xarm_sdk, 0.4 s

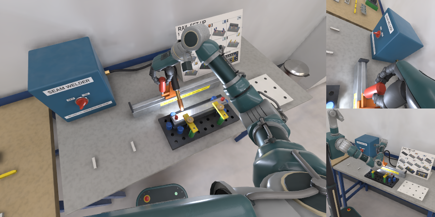R 537 -70 221, 0 -1 -100, 27 96 -1, 21, tips 15 28 124, 24 62 125, 6 66 126, -10 43 56, -22 42 51. Base. Head -9 59. Camera 122 -11 700, 50 -8 -86, -15 -99 0
arm.set_servo_cartesian([536.6, -69.7, 221.0, -179.4, 0.2, 164.6])
arm.set_gripper_position(188)
arm.move_thumb(15.1, 27.8, 124.3)
arm.move_index(24.2, 62.4, 125.2)
arm.move_middle(6.5, 65.8, 126.2)
arm.move_ring(-10.0, 43.3, 55.8)
arm.move_little(-21.8, 41.7, 50.7)
base.move(0.0, 0.0, 0.0)
head.move(-8.6, 59.3)

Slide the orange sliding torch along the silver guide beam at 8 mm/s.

arm.set_servo_cartesian([537.7, -76.4, 222.5, -179.2, 0.3, 164.5])
arm.set_gripper_position(56)
arm.move_thumb(15.1, 45.0, 119.3)
arm.move_index(21.6, 49.1, 120.2)
arm.move_middle(5.9, 49.9, 119.3)
arm.move_ring(-10.0, 42.9, 55.7)
arm.move_little(-21.1, 40.9, 51.4)
base.move(0.0, 0.1, 0.0)
